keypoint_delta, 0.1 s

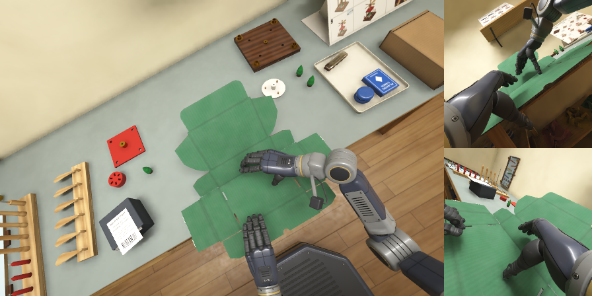R 4 644 144, -47 88 -6, -84 -43 34, 96, tips 15 -12 123, 21 106 124, 4 106 125, -13 107 122, -28 104 102. L 2 678 -23, -12 66 74, 12 75 -65, 96, tips 16 12 123, 21 -106 124, 4 -107 126, -13 -107 122, -28 -104 102. Base. Camera 1484, -17 92 35, 98 18 0

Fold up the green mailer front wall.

R500516499500500501500500501t500500500i500500500r500500500 L495491511500497500501505496t499501500i500500500m500500500 B500500500
